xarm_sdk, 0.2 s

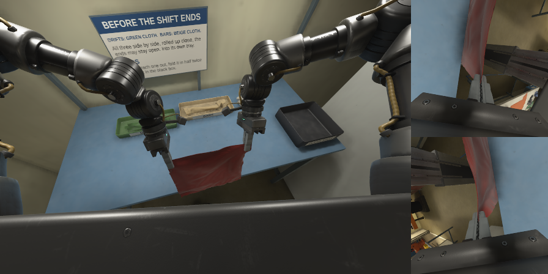R 352 -166 226, -55 3 -83, 83 16 -54, 2. L 300 108 225, -51 -20 -84, -83 -15 54, 2. Base. Head -3 57. Camera 119 -3 670, 54 -3 -84, -5 -100 0
right.set_servo_cartesian([352.4, -166.1, 225.6, -147.2, -6.7, 96.7])
right.set_gripper_position(17)
left.set_servo_cartesian([299.7, 108.0, 224.9, 147.1, -5.1, -76.7])
left.set_gripper_position(15)
base.move(0.0, 0.0, 0.0)
head.move(-2.9, 57.4)

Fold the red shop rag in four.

right.set_servo_cartesian([373.4, -163.3, 208.2, -149.2, -6.9, 96.9])
right.set_gripper_position(41)
left.set_servo_cartesian([319.8, 111.9, 207.5, 149.1, -5.2, -76.9])
left.set_gripper_position(22)
